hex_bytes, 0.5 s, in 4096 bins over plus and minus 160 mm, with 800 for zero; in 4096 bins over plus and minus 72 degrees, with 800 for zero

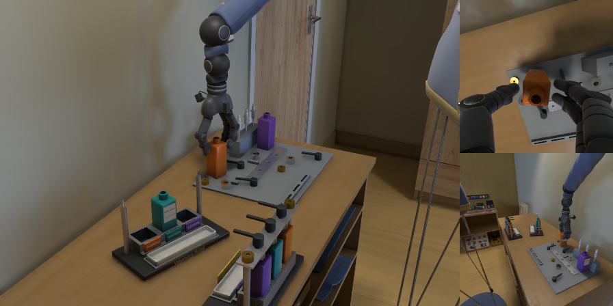R -37 726 1577, -1 100 0, 69 0 72, 64, tips 0 -44 177, 15 42 178, -15 42 178. Base. Camera 841, 0 43 90, 100 -1 0

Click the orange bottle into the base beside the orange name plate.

7FC80180D800800800AB680086380080079D80080079D800800800800
